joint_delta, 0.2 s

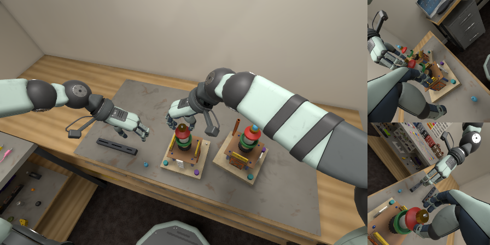R joints 130 17 59 91 24 -44 -82, 468 36 240, 0 0 -100, -7 100 0, 37, tips 12 15 105, 20 64 105, 5 64 105, -8 34 55. L joints 163 33 5 121 -6 -38 -81, 410 181 204, 0 0 -100, -21 98 0, 51, tips 13 -8 105, 20 -71 106, 5 -71 105, -8 -34 56. Torso joints 680. Base. Camera 219 -87 675, 50 23 -83, 32 -94 -7

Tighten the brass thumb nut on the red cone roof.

R483435454389441319346500t500499500i500500500m500500500r500500500 L500500500500500500500499t500499501i500500500m500500500r500500500 B500500500
